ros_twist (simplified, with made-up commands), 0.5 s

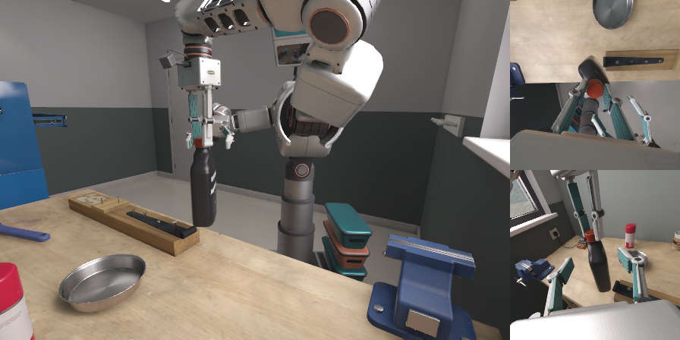R 339 316 295, -6 96 -26, 100 6 1, 98. L 336 406 320, 0 0 -100, 73 -68 0, 36. Camera 179 1028 395, 3 -97 -24, -100 -4 1

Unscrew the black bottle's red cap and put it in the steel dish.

right_twist: {linear: {x: -0.009, y: 0.130, z: -0.118}, angular: {x: 0.00, y: 0.00, z: 0.00}}
right_gripper: {position: 0.098}
left_twist: {linear: {x: 0.000, y: 0.000, z: 0.000}, angular: {x: 0.00, y: 0.00, z: 0.00}}
left_gripper: {position: 0.027}
